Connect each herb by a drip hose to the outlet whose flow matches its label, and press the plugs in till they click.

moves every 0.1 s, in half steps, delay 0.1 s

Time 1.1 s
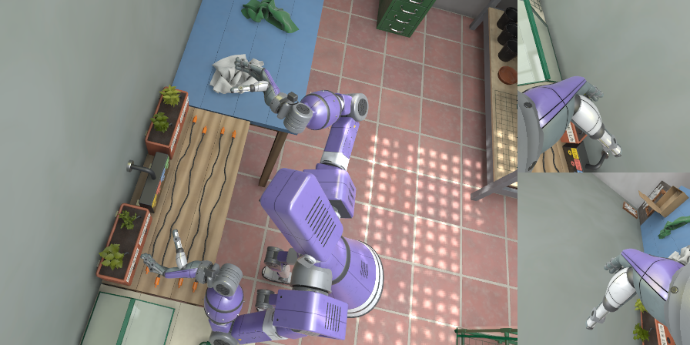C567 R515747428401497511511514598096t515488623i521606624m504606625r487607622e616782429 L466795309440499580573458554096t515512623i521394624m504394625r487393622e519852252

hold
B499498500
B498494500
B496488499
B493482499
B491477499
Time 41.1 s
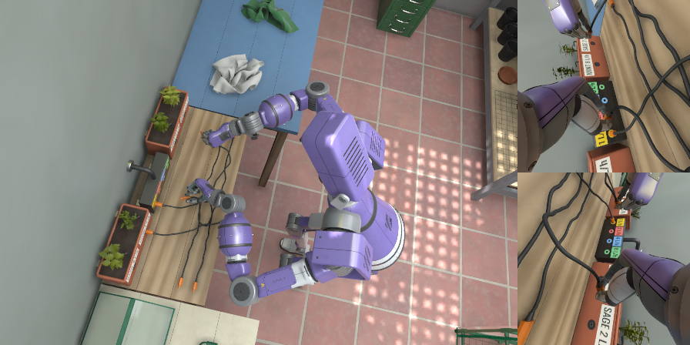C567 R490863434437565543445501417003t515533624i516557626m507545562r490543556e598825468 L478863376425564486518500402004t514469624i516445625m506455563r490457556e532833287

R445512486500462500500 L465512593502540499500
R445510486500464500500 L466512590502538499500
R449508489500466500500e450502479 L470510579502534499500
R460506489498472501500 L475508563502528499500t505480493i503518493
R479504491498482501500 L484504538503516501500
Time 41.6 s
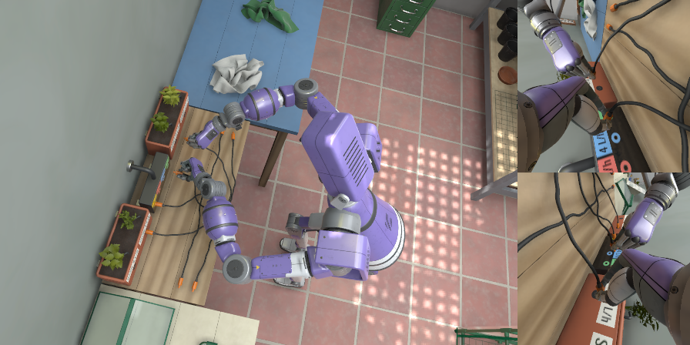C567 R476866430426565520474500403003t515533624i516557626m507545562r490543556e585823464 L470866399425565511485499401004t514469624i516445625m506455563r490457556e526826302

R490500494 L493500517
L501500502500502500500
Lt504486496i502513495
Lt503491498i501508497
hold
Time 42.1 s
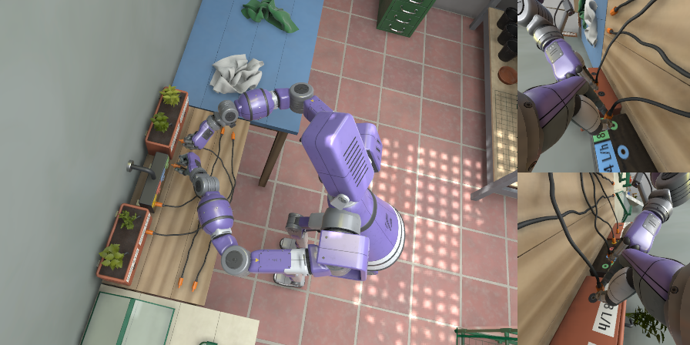C567 R474866428425564516479500402003t515533624i516557626m507545562r490543556e584824463 L469867403425564516480500402004t516469624i517444626m506455563r490457556e526824304

R500502500 L498502501
R498510501 L496510500499500494500
R495520503501500497500 L492518502498500488500
R491528505500500496500 L488522504497500486500
R491526505 L488522502498500488500e495480521
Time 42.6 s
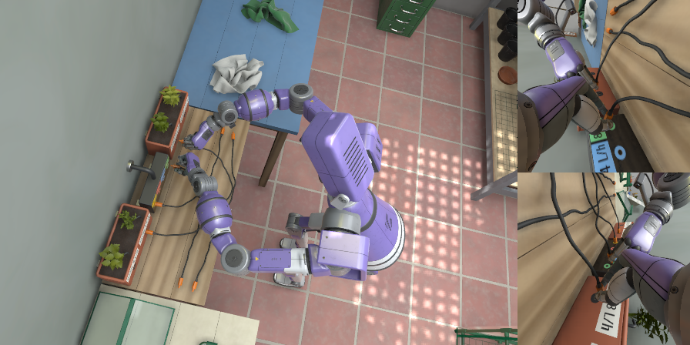C567 R473869429426565516479500402003t515533624i516557626m507545562r490543556e582826462 L468869403429568515479500402005t517470624i517444626m506455563r490457556e525823307

R491518505499500498500 L489512501
R490506503t504521493r500501500 L491506500499500498500
R492502502 L492504502
R492498502 L490500503
R492500502 L492498502
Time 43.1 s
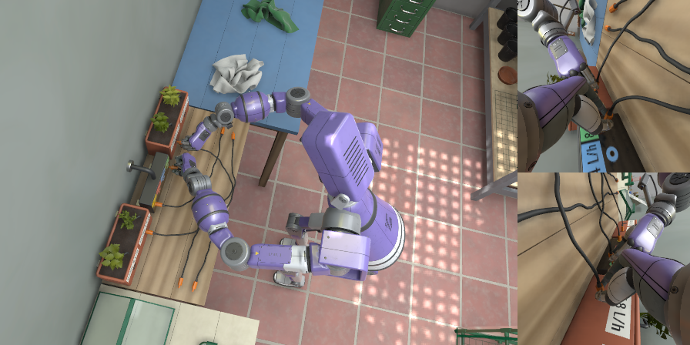C567 R471872430427566515479500402003t516533624i516558626m507545562r490543556e580827460 L465872404432572514479500402005t517470624i517444626m506455563r490457556e524820310

R492500502 L494498501
hold
hold
hold
R498496501t502526489i505474488 L498498501t500487496i501511496
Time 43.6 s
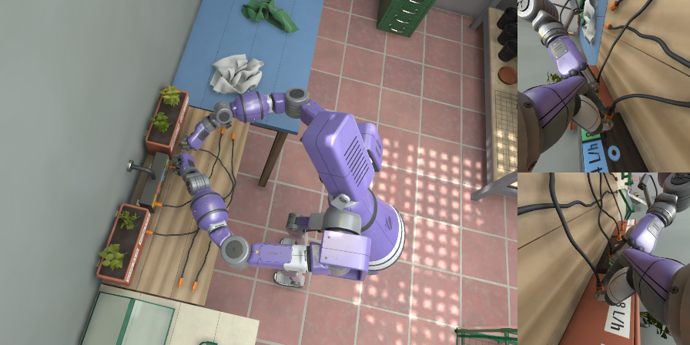C567 R470872430427566515479500402003t517533625i516558626m507545562r490543556e580827459 L464872404432571515479500402005t517470624i517444626m506455563r490457556e524820310

R499494503t502528488i505473487 L497496499t501484495i502514495
R500498504 L498498496t501481493i503517493
R499504507 L496504493t502478492i504520491
R499508503 L496510497t502476491i503523489
R496508497 L497510504t503480493i503521491
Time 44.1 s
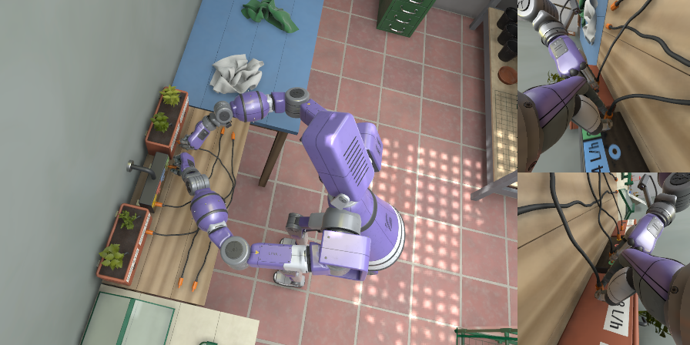C567 R470872430427566515479500402002t517534624i516558626m507545562r490543556e580828459 L464872403432572515479500402004t516468624i516444626m506455563r490457556e524820310

R495504491 L499504507t503477492i504523490
R495498491 L499498507t503474490i504525488
R493492499 L495494503t503472489i505526487
R493492508 L491492496
R490496512t500527488i505472486 L487496493
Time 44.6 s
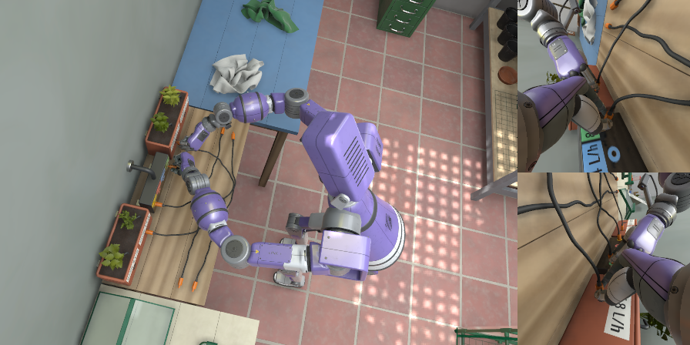C567 R470872429427566515479500402002t518534624i516558626m507545562r490543556e579827459 L464871404432572514479500402003t516469624i516445625m506455563r490457556e524820311

R490502512 L486502494
R489506510 L486506496500500500500
R488506507 L486508499
R485502506t500525489 L487506500
R484498504 L487502500
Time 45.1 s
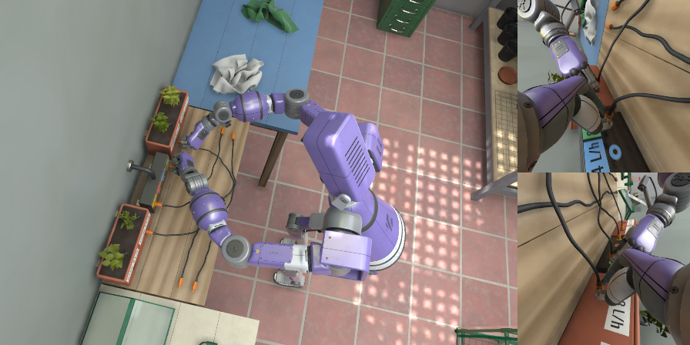C567 R470872430427567515480500402002t518534624i517558626m507545562r490543556e579828458 L464871404432572515479501402003t517468624i516445625m506455563r490457556e524820311

R485498506 L486500499
R485498510 L486500496
R485500510 L486502496
hold
R486502507t500527489
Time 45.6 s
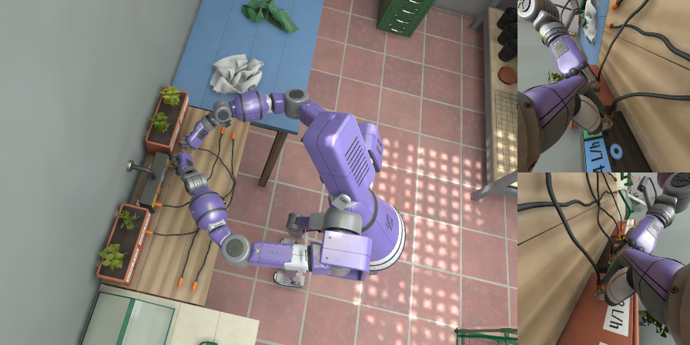C567 R470872430427567515480500402002t519534624i517558626m507545562r490543556e579828458 L463871404432572515479501402003t517468624i516445625m506455563r490457556e524819311

hold
hold
R496502505t499525490i504474488
R507498501t498522492i503477490 Lt501473489
R518488495502500504500t499519493i503479491
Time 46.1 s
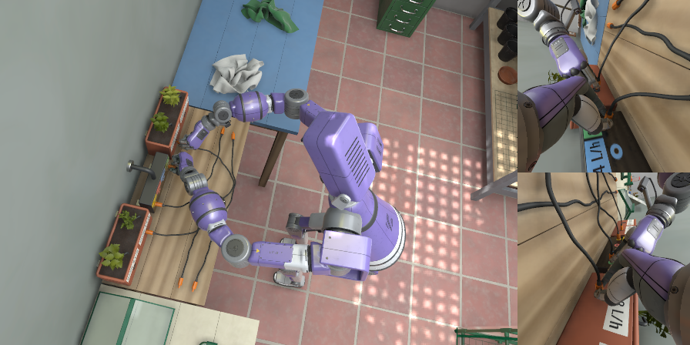C567 R470872430427566515480500402002t518534624i516558626m507545562r490543556e580827459 L463871404432572515478501402003t517468624i516445625m506455563r490457556e524819311

R525476491t500518493i503481492e527480526
R521476493499500503500t502518494i502482493e520480521 L488502495
R510484497499500503500t503517494i501483493
Rt504516495i502484494
R500502500
